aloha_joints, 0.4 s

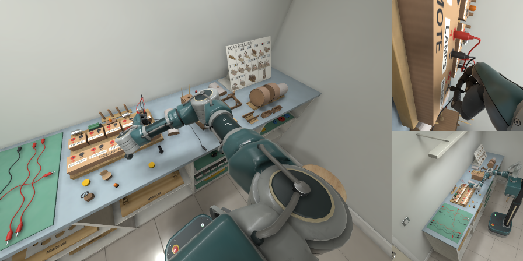R joints 75 23 -104 91 12 -96 46, 628 -122 875, 25 -81 -53, 96 26 5, 0, tips 17 36 106, 18 56 108, 7 45 63, -10 42 57, -22 41 51. Torso joints 682. Base. Head -36 52. Camera 114 -46 1397, 50 -36 -79, -58 -81 0
[1.311, 0.396, -1.816, 1.586, 0.203, -1.667, 0.809, 0.00, 0.017, 0.036, 0.106, 0.018, 0.056, 0.108, 0.007, 0.045, 0.063, -0.010, 0.042, 0.057, -0.022, 0.041, 0.051, 0.682, 0.000, 0.000, 0.000, -0.621, 0.901]

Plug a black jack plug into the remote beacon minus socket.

[1.300, 0.398, -1.822, 1.580, 0.192, -1.662, 0.818, 0.00, 0.022, 0.059, 0.090, 0.024, 0.035, 0.092, 0.006, 0.045, 0.064, -0.010, 0.043, 0.056, -0.021, 0.041, 0.051, 0.682, 0.000, 0.000, 0.000, -0.622, 0.902]
